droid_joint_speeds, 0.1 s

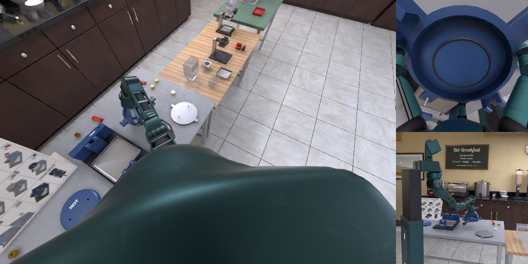R joints -14 42 66 25 -78 145, 608 185 101, -5 1 -100, -62 -78 3, 148, tips 0 -100 142, 87 50 141, -73 42 150. Torso joints 683. Base. Camera 87 -15 756, 41 -13 -90, -30 -95 0

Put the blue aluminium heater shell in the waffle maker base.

[-0.01, -0.02, 0.06, -0.01, -0.02, 0.02, 0.00, 0.000, 0.000, 0.000, 0.000, 0.000, 0.000, 0.000, 0.000, 0.000, 0.000, -0.156, -0.003, 0.44]
